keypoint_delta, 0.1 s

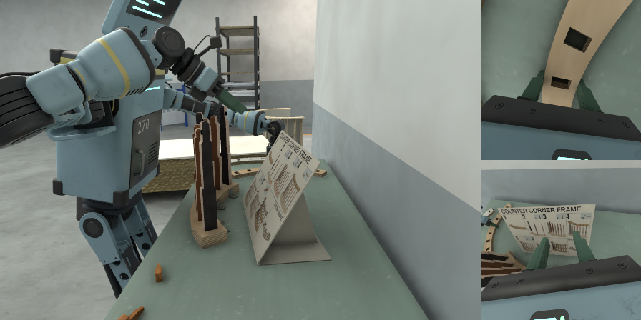R -11 82 760, 72 64 25, 33 0 -94, 44. L 160 459 1431, -1 100 0, -1 0 -100, 56. Base. Camera 471, -1 27 96, 100 2 0

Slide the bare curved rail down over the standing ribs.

R500499500500501501500501501 L501487501499500511498500491 B500500500
